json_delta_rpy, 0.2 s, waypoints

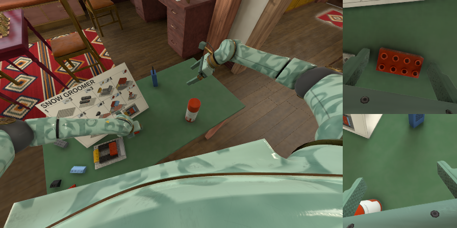R 567 -235 224, 30 57 -76, 89 -46 0, 110. L 409 144 22, 25 3 -97, 13 -99 0, 90. Base. Camera 113 -15 686, 47 -11 -88, -23 -97 0

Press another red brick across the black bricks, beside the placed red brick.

{"right": {"position": {"x": 0.4, "y": 0.2, "z": 0.9}}, "left": {"grip": 0.46}, "base": {"forward": 0.0, "left": -0.2, "turn_left": -0.1}}
